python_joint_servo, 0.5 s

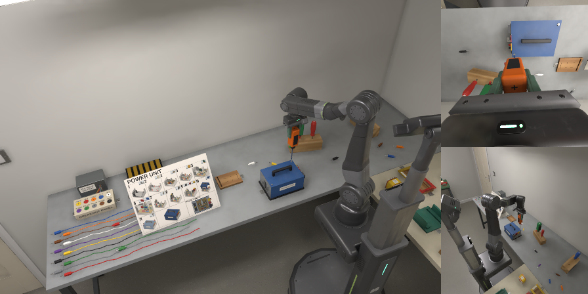R joints -26 14 90 0 76 22, 445 114 301, 0 0 -100, -7 100 0, 42. Torso joints 503. Base. Camera -732 833 1470, 71 -20 -67, -33 -94 -8
arm.servo_j([-0.450, 0.250, 1.568, 0.001, 1.321, 0.376])
arm.gripper.move(0.042)
torso.move(0.503)
base.move(0.000, 0.000, 0.000)

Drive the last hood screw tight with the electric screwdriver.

arm.servo_j([-0.451, 0.259, 1.582, 0.001, 1.298, 0.377])
arm.gripper.move(0.032)
